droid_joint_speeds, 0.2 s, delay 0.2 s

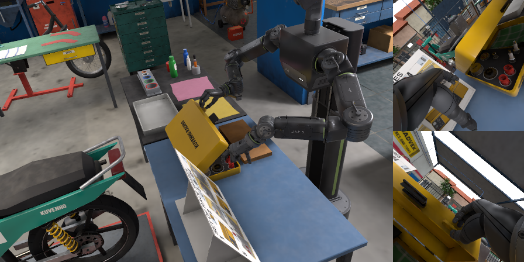R joints 47 47 -75 123 -29 -63 88, 549 -97 193, 75 13 -65, 64 10 76, 13, tips 13 26 104, 20 52 105, 5 52 105, -8 34 55, -18 33 50. L joints 56 67 -63 105 67 -47 15, 551 286 147, 8 -4 -100, -91 39 -9, 81, tips 12 11 103, 20 -89 104, 6 -89 105, -8 -34 55, -18 -33 50. Torso joints 739. Base. Camera 919 1195 993, -19 -80 -57, -94 31 -12

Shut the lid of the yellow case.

[-0.46, -0.20, -0.13, -0.42, -0.92, -0.25, 0.69, 0.85, 0.000, 0.000, 0.000, 0.000, 0.000, 0.000, 0.000, 0.000, 0.000, 0.000, 0.000, 0.000, 0.000, 0.000, 0.000, 0.00, 0.00, 0.00, 0.00, 0.00, 0.00, 0.00, 0.00, 0.000, 0.000, 0.000, 0.000, 0.000, 0.000, 0.000, 0.000, 0.000, 0.000, 0.000, 0.000, 0.000, 0.000, 0.000, 0.000, 0.000, 0.000, 0.00]
